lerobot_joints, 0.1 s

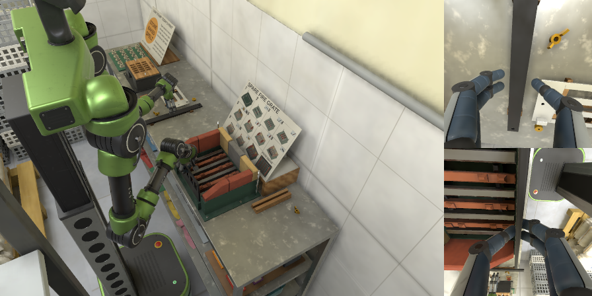R joints -39 -19 128 -12 -67 -144, 346 -3 157, 0 23 -97, -99 -14 -3, 0, tips 0 -9 145, 12 8 147, -12 8 146. L joints 35 16 75 -31 -71 -120, 478 558 56, 1 -6 -100, 0 100 -6, 44, tips 0 31 145, 12 -30 146, -12 -30 146. Torso joints 787. Base. Camera 24 -911 1247, 34 62 -71, 88 -48 1
{"right_j1.pos": -38.9, "right_j2.pos": -19.0, "right_j3.pos": 128.2, "right_j4.pos": -12.3, "right_j5.pos": -67.5, "right_j6.pos": -143.9, "right_grip.pos": 0, "right_thumb_x.pos": 0.0, "right_thumb_y.pos": -9.4, "right_thumb_z.pos": 145.1, "right_index_x.pos": 11.5, "right_index_y.pos": 7.6, "right_index_z.pos": 146.5, "right_middle_x.pos": -11.5, "right_middle_y.pos": 8.5, "right_middle_z.pos": 146.3, "left_j1.pos": 35.2, "left_j2.pos": 16.1, "left_j3.pos": 75.3, "left_j4.pos": -30.9, "left_j5.pos": -70.7, "left_j6.pos": -120.2, "left_grip.pos": 35, "left_thumb_x.pos": 0.0, "left_thumb_y.pos": 31.3, "left_thumb_z.pos": 145.5, "left_index_x.pos": 11.5, "left_index_y.pos": -30.1, "left_index_z.pos": 146.4, "left_middle_x.pos": -11.5, "left_middle_y.pos": -30.1, "left_middle_z.pos": 146.3, "t1.pos": 787.5, "forward.pos": 0.0, "left.pos": 0.0, "turn_left.pos": 0.0}

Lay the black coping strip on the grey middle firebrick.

{"right_j1.pos": -38.6, "right_j2.pos": -19.8, "right_j3.pos": 127.3, "right_j4.pos": -10.6, "right_j5.pos": -63.9, "right_j6.pos": -142.7, "right_grip.pos": 0, "right_thumb_x.pos": 0.0, "right_thumb_y.pos": 9.3, "right_thumb_z.pos": 135.6, "right_index_x.pos": 11.5, "right_index_y.pos": -10.2, "right_index_z.pos": 136.7, "right_middle_x.pos": -11.5, "right_middle_y.pos": -9.1, "right_middle_z.pos": 137.9, "left_j1.pos": 35.2, "left_j2.pos": 16.0, "left_j3.pos": 75.3, "left_j4.pos": -30.9, "left_j5.pos": -70.6, "left_j6.pos": -120.1, "left_grip.pos": 35, "left_thumb_x.pos": 0.0, "left_thumb_y.pos": 31.5, "left_thumb_z.pos": 145.5, "left_index_x.pos": 11.5, "left_index_y.pos": -30.3, "left_index_z.pos": 146.4, "left_middle_x.pos": -11.5, "left_middle_y.pos": -30.3, "left_middle_z.pos": 146.3, "t1.pos": 787.9, "forward.pos": 0.0, "left.pos": 0.0, "turn_left.pos": 0.0}
